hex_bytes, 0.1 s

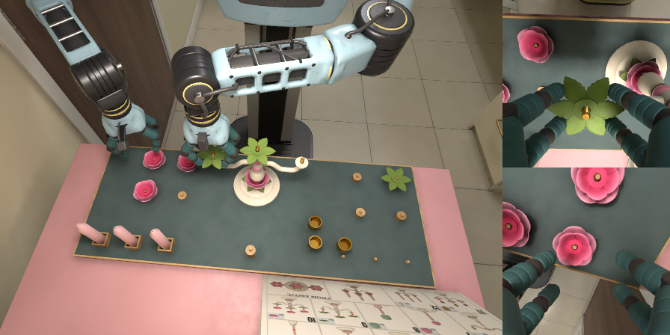R -273 606 399, 0 100 0, -97 0 -25, 54, tips 19 -35 131, 19 35 131, -19 35 131, -19 -35 131. L -85 548 335, 0 100 0, 100 0 -7, 37, tips 19 27 131, 19 -27 131, -19 -27 131, -19 26 131. Base. Camera 696, -1 87 48, 100 1 0

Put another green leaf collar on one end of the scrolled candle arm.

8127D884B800800800824800800800800800800800800800800800800800800800800800800AA880081A8008007E58018007DA80080081B801800800800
